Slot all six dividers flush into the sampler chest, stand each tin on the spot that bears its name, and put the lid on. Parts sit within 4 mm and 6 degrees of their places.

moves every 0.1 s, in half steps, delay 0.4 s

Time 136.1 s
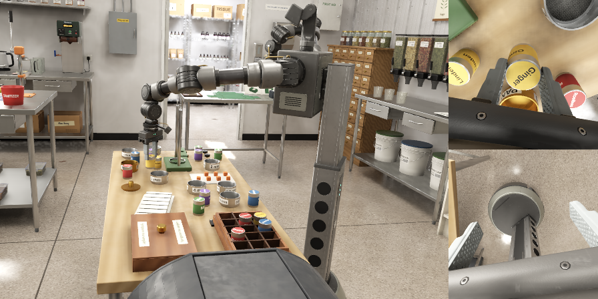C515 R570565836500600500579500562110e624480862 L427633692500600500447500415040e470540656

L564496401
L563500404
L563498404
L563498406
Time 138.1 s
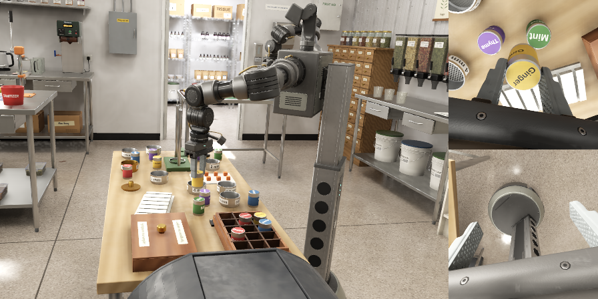C515 R570565835500600500579500562110e624480862 L487624599500600500447500415040e535535574

L563500406
L563500406
L561500406e552492500
L561500406e548494500
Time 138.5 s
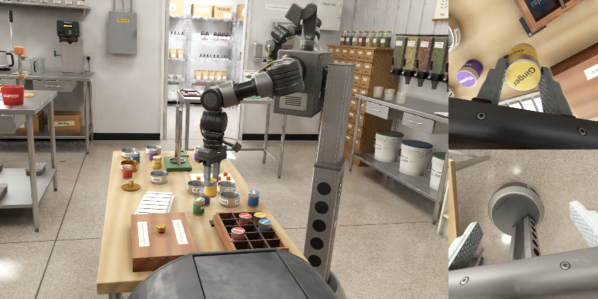C515 R570565835500600500579500562110e624480863 L500624579500600500447500415040e552529570

L561500406
L561500406
L563500406
L561500406
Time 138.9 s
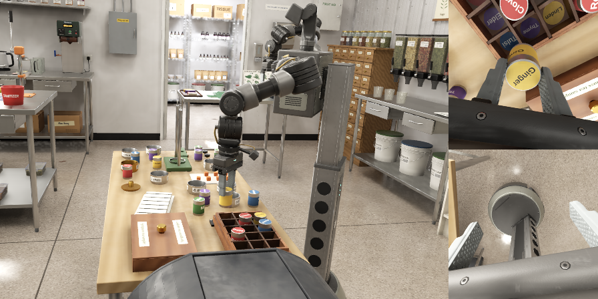C515 R570565835500600500579500562110e624480863 L513624559500600500447500415040e564526569

L559504408
L556510414
L542518434
L527522456
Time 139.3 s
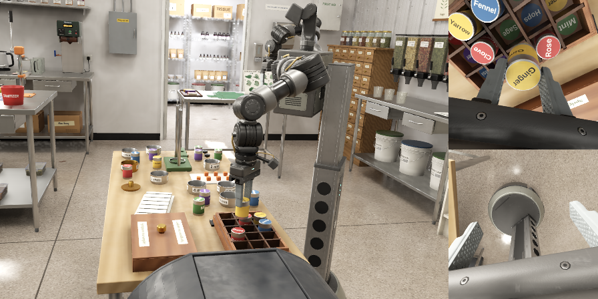C515 R570565835500600500579500562110e624480863 L525624540500600501447500415040e570524569

L512516480
L503506494
hold
hold
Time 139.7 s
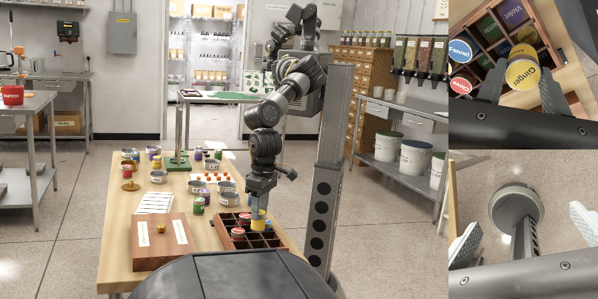C515 R570565835500600500579500562110e624480863 L536626524500600500447500415040e567526569

hold
L502512500
L502524500
L500538500
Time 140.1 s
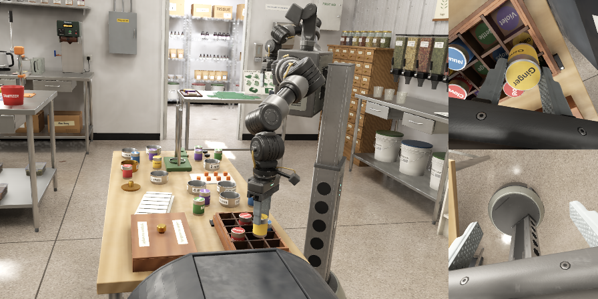C515 R570565835500600500579500562110e624480863 L537628522500600500447500415040e566528569

L500548500
L498552500
L500550500
L500542500
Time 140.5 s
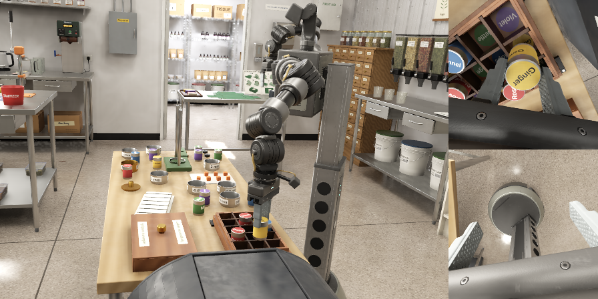C515 R570565835500600500579500562110e624480863 L537632522500600500447500415040e565531569

L500530500
L502514500
hold
hold
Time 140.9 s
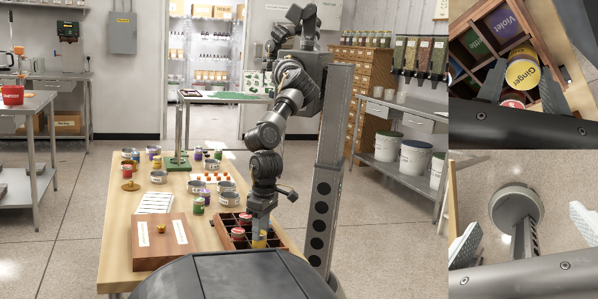C515 R570565835500600500579500562110e624480863 L537642522500600500447500415040e562537569

hold
L500500500500500500516
hold
hold
hold
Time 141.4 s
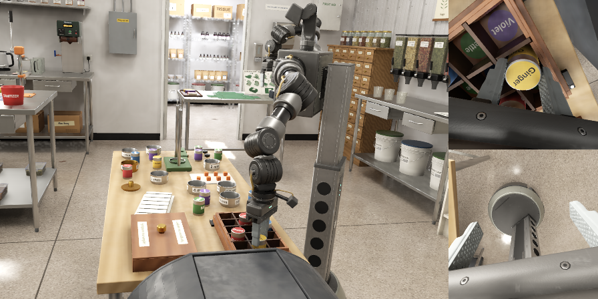C515 R570565835500600500579500562110e624480863 L537645522500600500447500415040e561540569

hold
hold
L500496502500500500504
L500478502
L499456506
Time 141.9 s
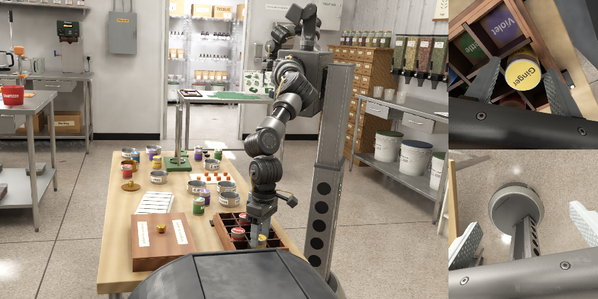C515 R570565835500600500579500562110e624480863 L537645522500600500447500415056e561540569

L489442528e536458496
L475440558500502500500
L464456583500508500500
L460476598500514500500
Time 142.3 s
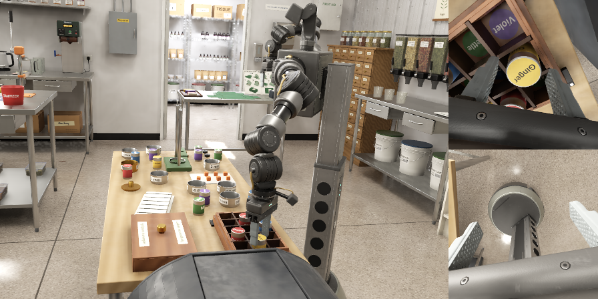C515 R570565835500600500579500562110e624480863 L537641523500600500447500415060e563536569

L456492604502518500500
L455498606502518500500
L457502608502520500500
L459502608502520500500
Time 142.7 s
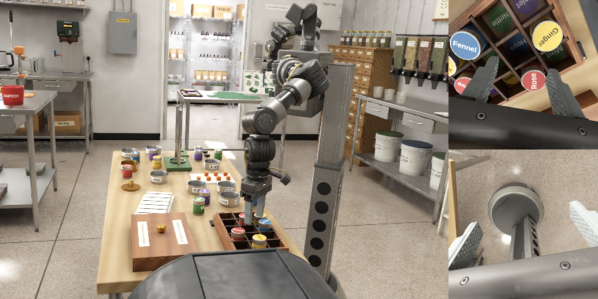C515 R570565835500600500579500562110e624480863 L531632535500600499444500417060e570529569

L459500608502520502500e484506498
L461498610500522500500e475510497
L461500608500522500500
L461500608502522500500
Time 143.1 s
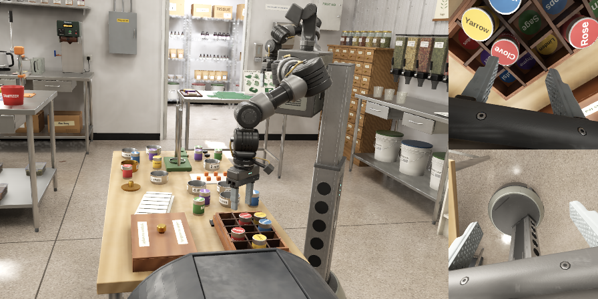C515 R570565835500600500579500562110e624480863 L523631557500600500433500426060e572527569

L463502607502524500500
L463500609502524500500
L465500611500524500500e418518508
L467500607500524500500
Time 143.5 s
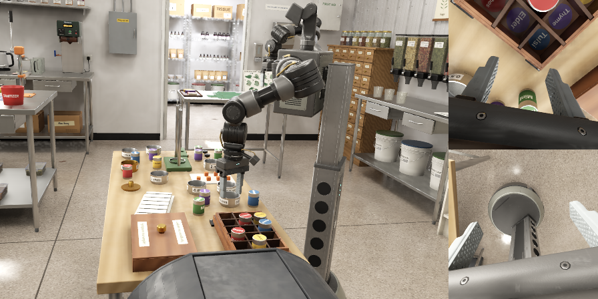C515 R570565835500600500579500562110e624480863 L514631580500600499423499437060e566529569

L467500609500524500500
L467500609502524500500
L467500611502526500500
L467500611500526500500
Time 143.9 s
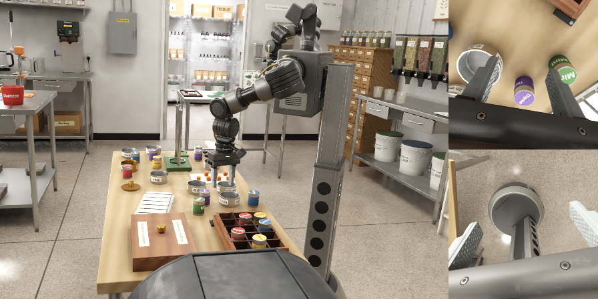C515 R570565835500600500579500562110e624480863 L507631602500600499413499451060e551531570

L469500611500526500500
L471500610500524500500
L473498610502524500500
L473498608500524498500e392514590
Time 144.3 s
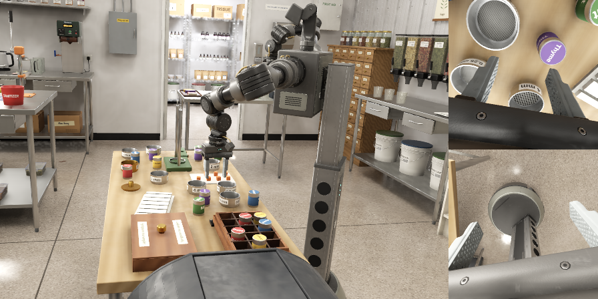C515 R570565835500600500579500562110e624480862 L501631625500600500405500467060e529534576

L473500610500526500500e396508604
L474500612500526500500e403496609
L476500614502524500500e414490617
L478498612500524500500
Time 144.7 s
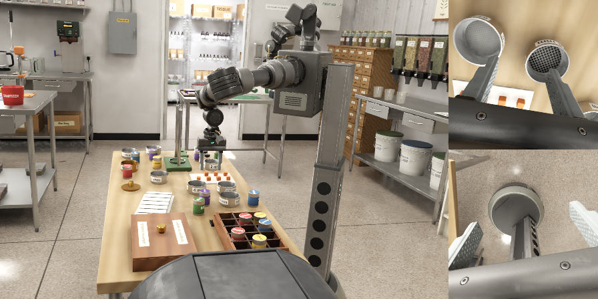C515 R570565835500600500579500562110e624480862 L494631650500600500401500487060e500539595

L478500612500524500500e436492619
L478500612500524500500e445482622
L480500611500524500500e456488618
L480498611500524500500e468496613
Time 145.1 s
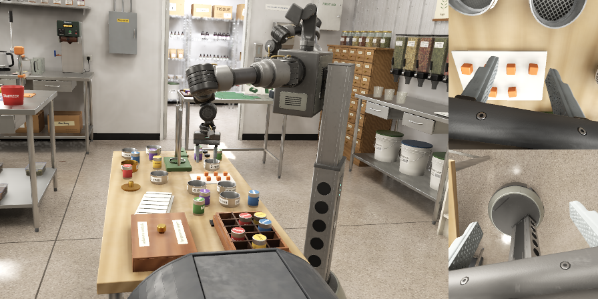C515 R570565835500600500579500562110e624480862 L489631671500600500400500502060e485539613

L482498613502522500500e477498610
L482500613502522500500
L484500613500522500500
L483500611500520502500
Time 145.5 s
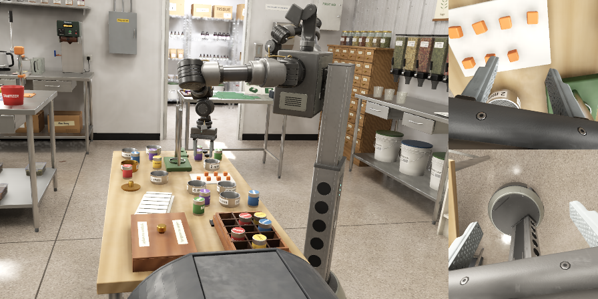C515 R570565835500600500579500562110e624480862 L485631694500600499402500520060e473536638

L484498613502520502500
L485500611502520500500
L485502611500518500500e517496607
L487508610500516502500
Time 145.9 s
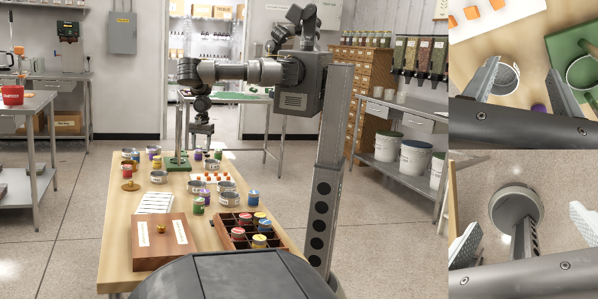C515 R570565835500600500579500562110e624480862 L481631720500600500407500537060e470537667

L489518606500514502500
L492534596500512500500
L494542565
L496542533
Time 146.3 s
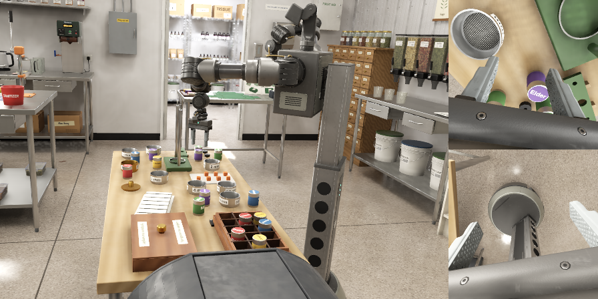C515 R570565835500600500579500562110e624480862 L478631741500600500412501547060e472537684

L497528508
hold
hold
L500500500
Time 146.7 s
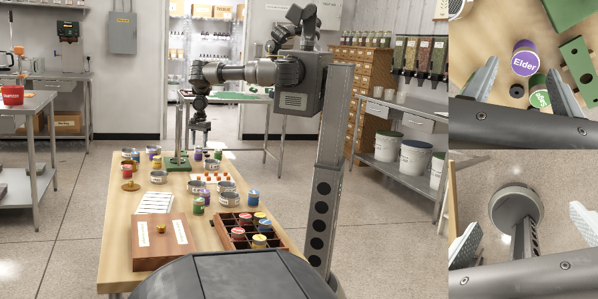C515 R570565836500600500579500562110e624480862 L477638758501600499415501553060e479541703

hold
hold
L502502500
L502506500
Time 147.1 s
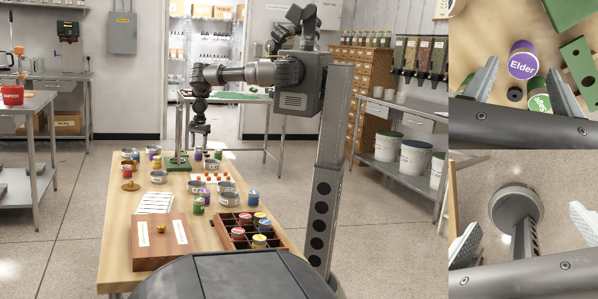C515 R570565835500600500579500562110e624480863 L476641758500600500415500553060e480544705

L502510500
L500510500
L500510500
L500510500
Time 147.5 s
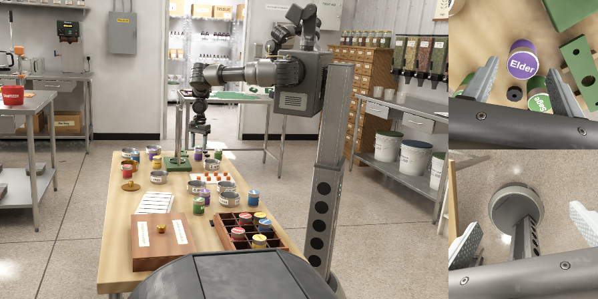C515 R570565836500600500579500562110e624480863 L477641758500600500415500553060e480544705

L500512498
L500512498
L500512500
L500512500
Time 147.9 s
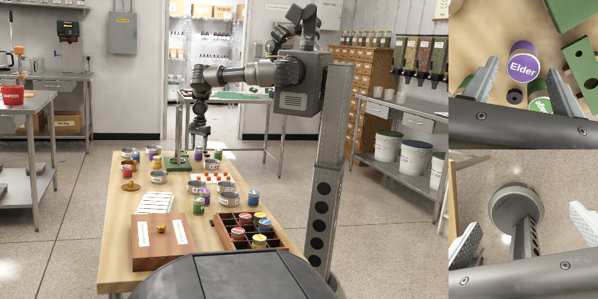C515 R570565836500600500579500562110e624480863 L477643759500600500415500553060e480545705

L500508500
L500504498
hold
L500500498500500500475
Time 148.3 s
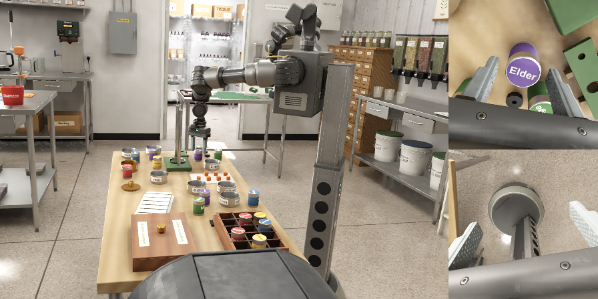C515 R570565835500600500579500562110e624480863 L477646759500600500415500553060e481547706

hold
hold
hold
hold
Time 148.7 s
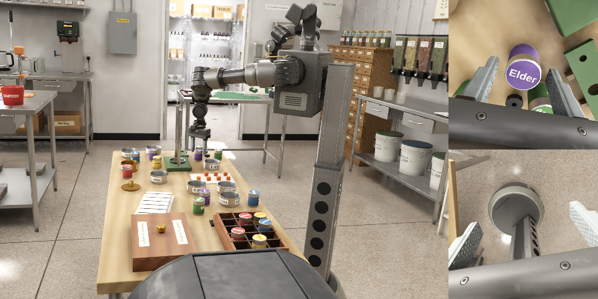C515 R570565836500600500579500562110e624480863 L477647758500600500415500553060e481548706

L500500500500500500492
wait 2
L500476500
L500450500
L504420498e486442486
L515408492e486432482
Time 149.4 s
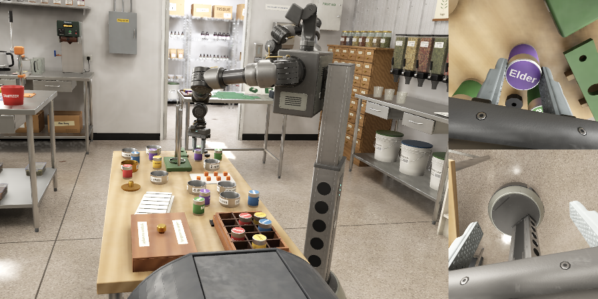C515 R570565835500600500579500562110e624480863 L477647758500600500415500553040e481548706

L539416475500500500500e484430470
L563440452e481438460
L572466429e479464446
L566484411e478482436
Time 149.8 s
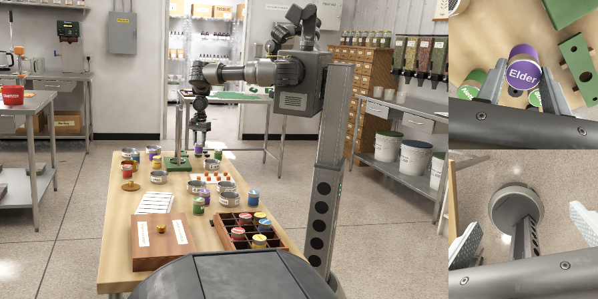C515 R570565836500600500579500562110e624480862 L477635758500600500415500553040e479542704

L548496397
L531500389
L516502385
L506500384
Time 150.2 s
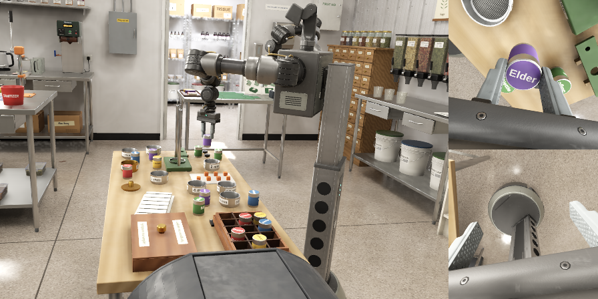C515 R570565836500600500579500562110e624480863 L489624747499600500415499553040e475530696

L496500384
L490500384
L486500387e508496382
Re500500498 L484500385e515494377
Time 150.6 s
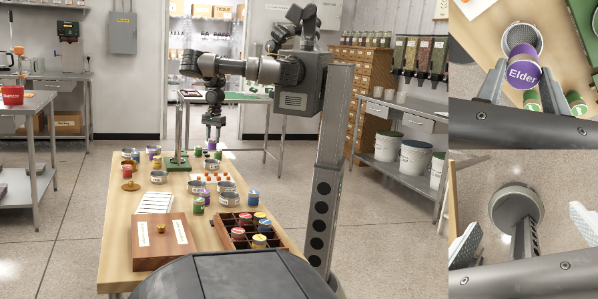C515 R570565836500600500579500562110e624480863 L495624725500600500415500553040e471529678

L482500385e524494372
L482498385
L486504387
L488502387
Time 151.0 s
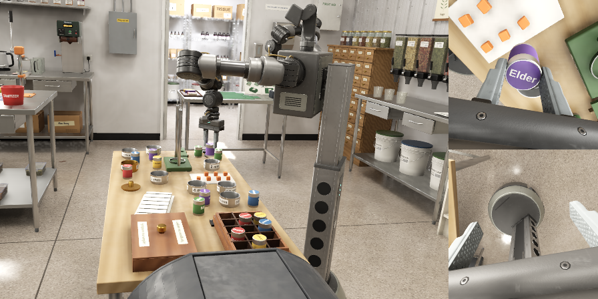C515 R570565835500600500579500562110e625481862 L493624701500600500415500553040e470529654

L490500384
L494498386
L498498385
L502500385
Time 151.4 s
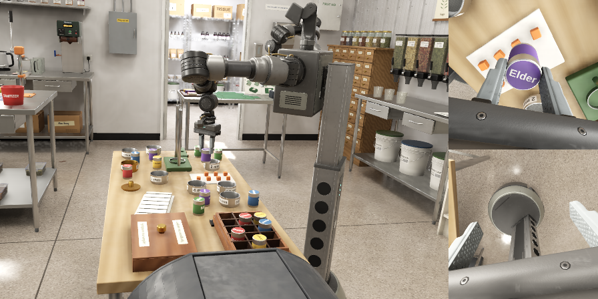C515 R570565835500600500579500562110e624480863 L489624677500600500415500553040e477529627

L506500386
L510500388
L518500387
L524500388e618524431
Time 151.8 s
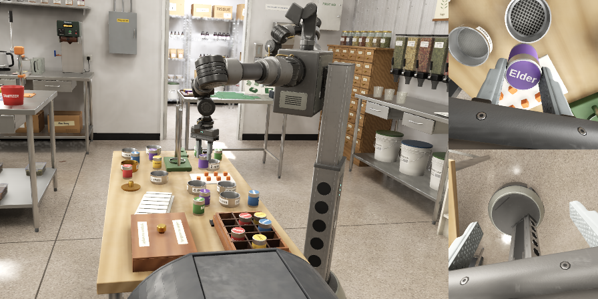C515 R570565835500600500579500562110e624480863 L488624653500600500415500553040e493530601

L531500391
L537500393500500500500e619514451
L544498396e610490462
L550500397e603474471
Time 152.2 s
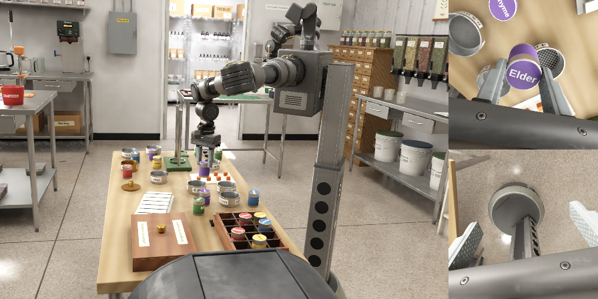C515 R570565835500600500579500562110e624480863 L491624630500600500415500553040e516533583

Re500500500 L556500400e598460480
L558498402e597462486
L563498406e596474492
L569502409e598482496
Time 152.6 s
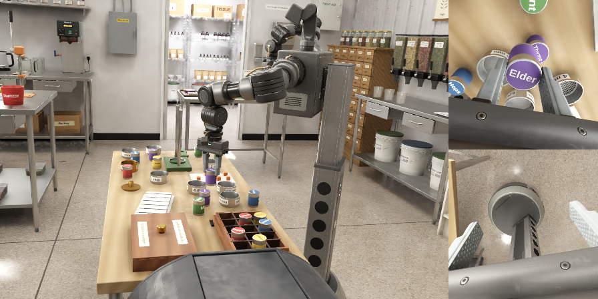C515 R570565835500600500579500562110e625480862 L499624608500600501415500553040e540536572

L572506416e589486501
L569512423e577490505
L553520443e553500506
L538522463
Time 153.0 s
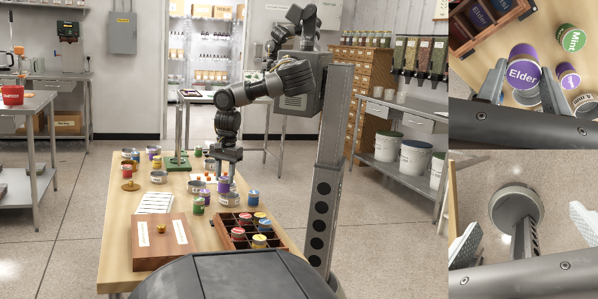C515 R570565835500600500579500562110e624480862 L511624587500600500415500553040e560529569

L518514484
L505506495
hold
hold
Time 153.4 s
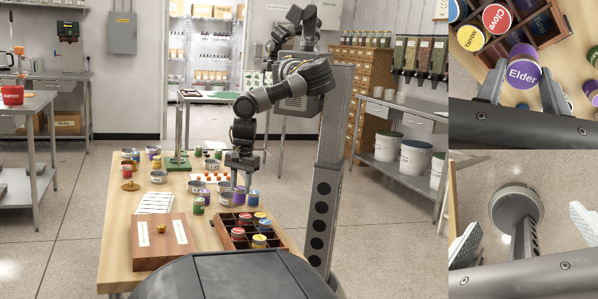C515 R570565835500600500579500562110e625481862 L525627573500600500415500553040e577527570

hold
L500510502
L500524502
L498538500
L498548500
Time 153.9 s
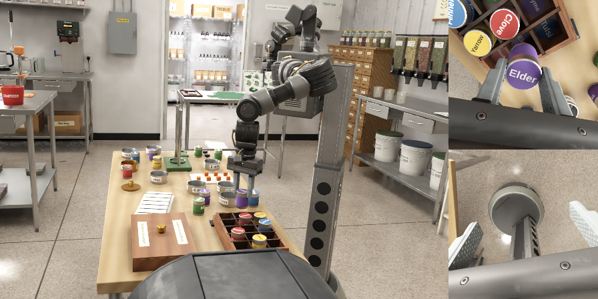C515 R570565835500600500579500562110e625481862 L525628572500600500415500553040e577527570

L500552500
Re500500502 L500550500e488528498
L500542500
L500530500
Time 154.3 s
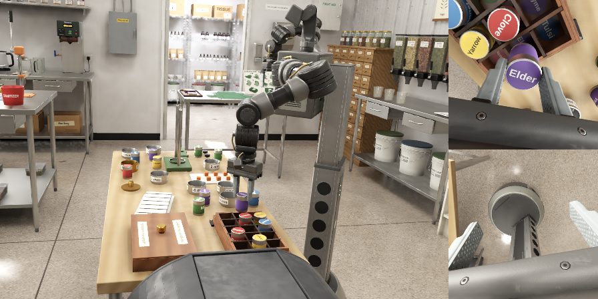C515 R570565835500600500579500562110e625481862 L525633572500600500415500553040e576529570

hold
L500504502
hold
L500500500
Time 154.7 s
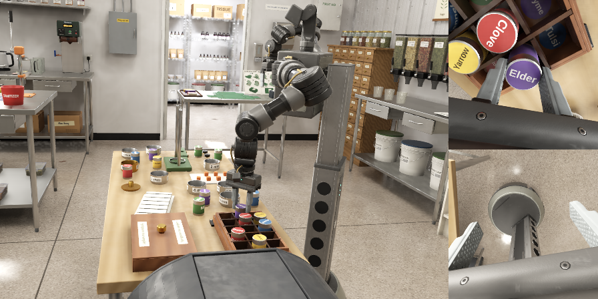C515 R570565835500600500579500562110e625481862 L525643572500600500415500553040e572535569

hold
L500500500500500500516
L500500500
hold
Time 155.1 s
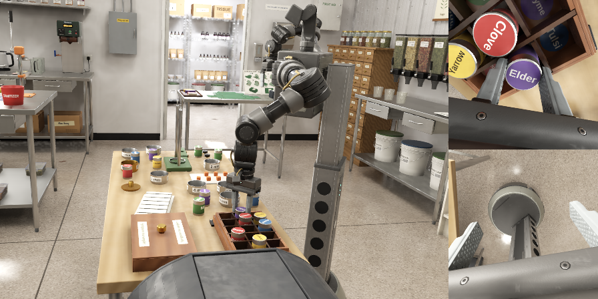C515 R570565836500600500579500562110e625481862 L525645572500600500415500553040e572535569

hold
L500488500500500500504
L500466500
L492448515
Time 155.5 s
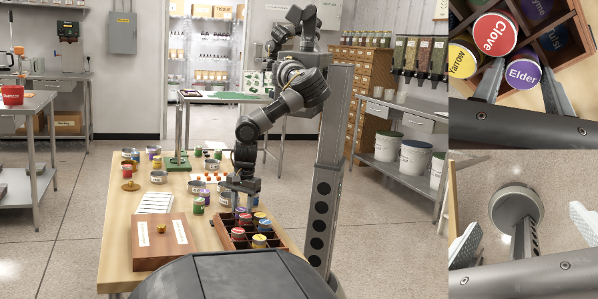C515 R570565835500600500579500562110e625481862 L525645572500600500415500553053e572535569

L479438543
L464448571e476492499
L453468590
L448486599
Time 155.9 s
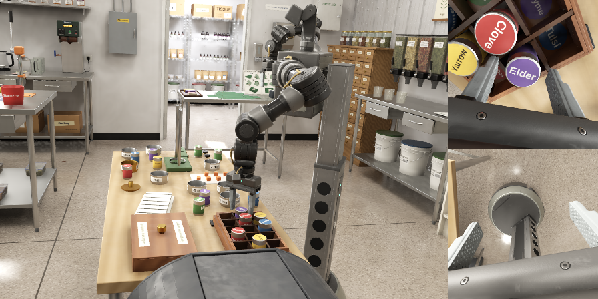C515 R570565835500600500579500562110e625481862 L525642572500600500415500553060e572534569

L450496603
L453500607
L457500606
L459500610
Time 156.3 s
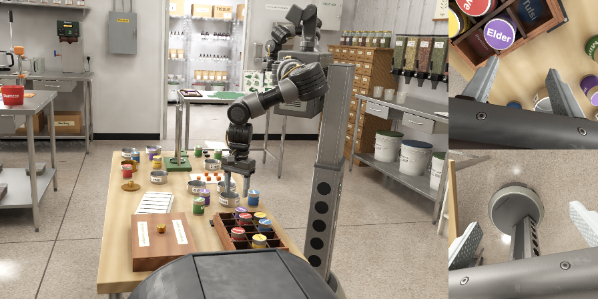C515 R570565836500600500579500562110e625481862 L519632585500600500415500553060e568531569

L461500610
L463500609
L465500609
L468500613e369512569
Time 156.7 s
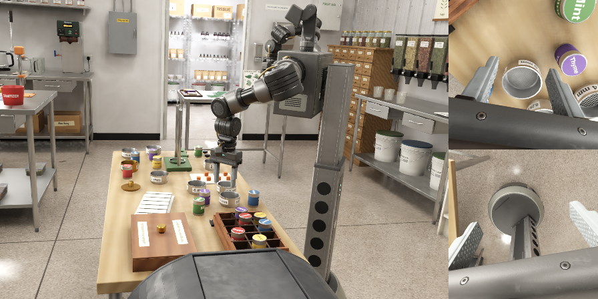C515 R570565835500600500579500562110e625481862 L509631607500600500415500553060e548533571

L472500612e373508580
L476498612e382506587
L478500614e387508599
L480498613
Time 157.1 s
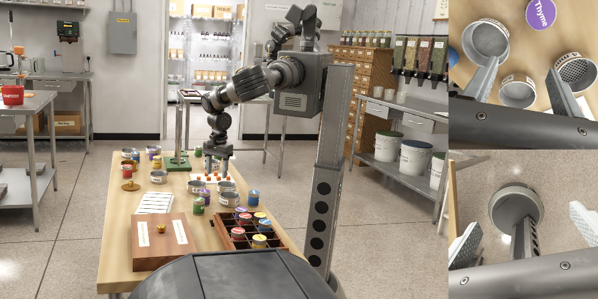C515 R570565835500600500579500562110e625481862 L501631629500600500415500553060e522536579

L482500613
L486500615
L490500616e426492634
L492498614e438482633
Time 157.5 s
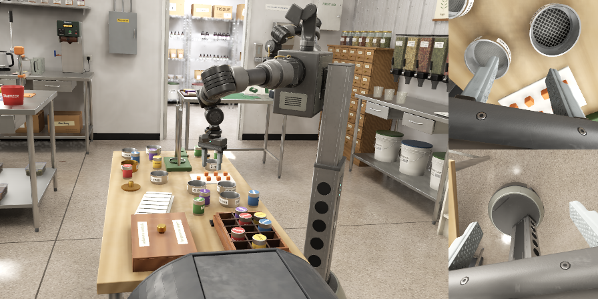C515 R570565836500600500579500562110e624480862 L496631653500600500415500553060e497538598

L494498614e451488629
L498500615
L502500615
L504500614e481490627
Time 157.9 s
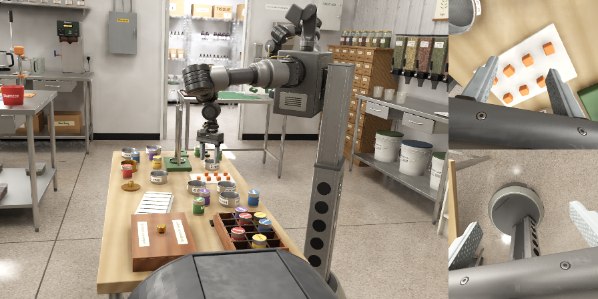C515 R570565835500600500579500562110e624480862 L493631679500600500415500553060e476537630

L506500616e490476632
L506498616
L511498618
L516500615
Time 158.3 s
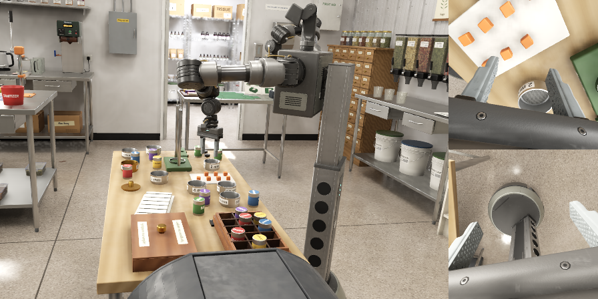C515 R570565836500600500579500562110e624480862 L492631700500600500415500553060e471538650

L518500611
L518500613
L522504612e536506608
L523512608e541508604
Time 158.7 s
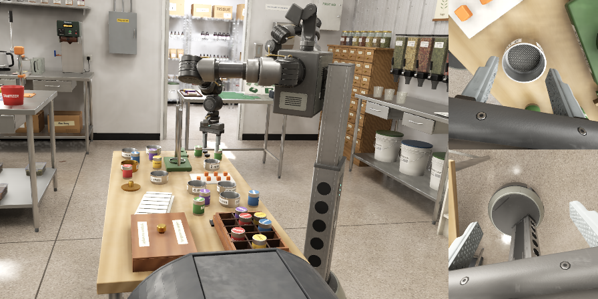C515 R570565836500600500579500562110e624480862 L494631728500600500415500553060e471536681

L525526602
L520538578
L512544547
L504536520
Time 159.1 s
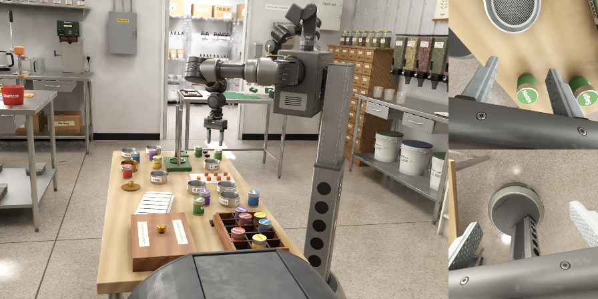C515 R570565835500600500579500562110e624480863 L498632748500600500415501553060e476537698

L500518504
hold
hold
hold
